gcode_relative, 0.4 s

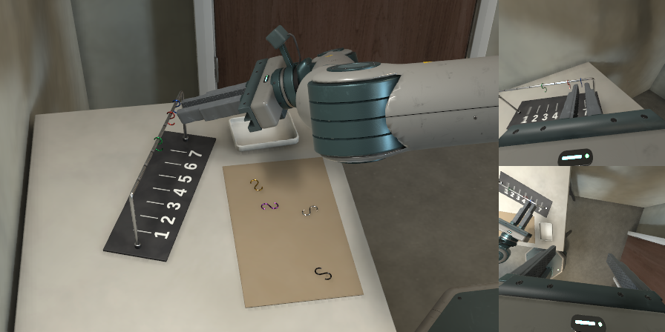R 557 -459 355, 0 0 -100, 0 -100 0, 128. L 668 -197 96, 85 -33 -41, -36 -93 1, 15. Camera 703 870 927, -9 -74 -67, -99 13 -1

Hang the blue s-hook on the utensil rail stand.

T2 G91 G1 X2.2 Y-0.5 Z-0.4
